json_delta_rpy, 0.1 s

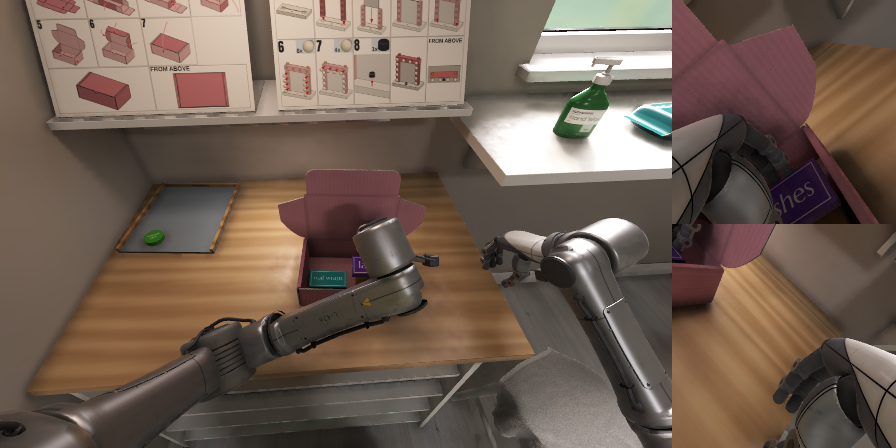R 545 -352 821, 0 0 -100, 94 35 0, 36, tips 14 25 134, 25 77 135, 7 77 135, -11 77 132. L 550 -71 835, 5 1 -100, -100 -2 -5, 45, tips 13 -17 134, 25 -78 136, 7 -79 135, -11 -79 131. Base. Head 2 45. Camera 136 0 1372, 71 3 -71, 4 -100 0

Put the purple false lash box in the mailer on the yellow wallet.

{"right": {"position": {"x": -0.1, "y": 0.3, "z": 0.2}}, "left": {"position": {"x": 0.1, "y": 0.1, "z": -10.7}, "rotation": {"roll": 0.0, "pitch": 0.7, "yaw": 0.0}, "grip": 0.29}}
